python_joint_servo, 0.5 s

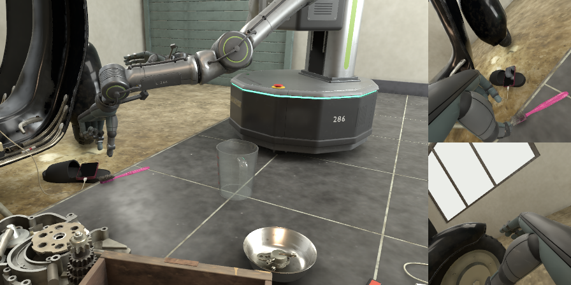R joints -2 35 94 -38 -9 139, 661 -509 277, 85 45 -26, 52 -80 31, 114, tips 18 -13 147, 25 124 148, 5 125 149, -15 125 145, -33 123 122. L joints 47 16 37 51 -66 -73, 791 250 114, 6 2 -100, -48 88 -1, 29, tips 18 -23 148, 18 -88 149, 7 -52 89, -12 -48 79, -26 -46 71. Torso joints 135. Camera 712 1261 485, -24 -91 -34, -97 26 1
right.servo_j([-0.034, 0.616, 1.641, -0.661, -0.160, 2.429])
right.gripper.move(0.114)
right.move_thumb(0.018, -0.013, 0.147)
right.move_index(0.025, 0.124, 0.148)
right.move_middle(0.005, 0.125, 0.149)
right.move_ring(-0.015, 0.125, 0.145)
right.move_little(-0.033, 0.123, 0.122)
left.servo_j([0.814, 0.284, 0.647, 0.893, -1.149, -1.280])
left.gripper.move(0.029)
left.move_thumb(0.018, -0.023, 0.148)
left.move_index(0.018, -0.088, 0.149)
left.move_middle(0.007, -0.052, 0.089)
left.move_ring(-0.012, -0.048, 0.079)
left.move_little(-0.026, -0.046, 0.071)
torso.move(0.135)

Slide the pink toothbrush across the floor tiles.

right.servo_j([-0.032, 0.615, 1.636, -0.666, -0.157, 2.433])
left.servo_j([0.816, 0.284, 0.642, 0.895, -1.147, -1.283])
left.move_index(0.018, -0.088, 0.150)
left.move_ring(-0.012, -0.047, 0.079)
left.move_little(-0.025, -0.046, 0.071)
torso.move(0.081)
